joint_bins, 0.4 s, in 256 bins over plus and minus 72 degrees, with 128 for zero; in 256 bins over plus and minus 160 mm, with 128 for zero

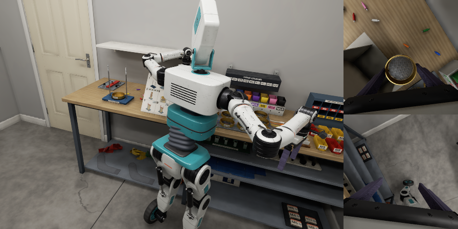R joints 94 137 -86 130 -88 97 -89, 130 -521 113, 0 0 -100, -99 13 0, 128. L joints 98 69 -84 103 -84 103 -60, 429 373 180, 0 0 -100, 100 -10 0, 105. Torso joints 385. Base. Camera -870 -609 750, 68 57 -46, 67 -74 7

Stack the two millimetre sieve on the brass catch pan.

128 128 128 128 128 128 128 255 127 154 133 128 125 133 102 185 128 128 128 128
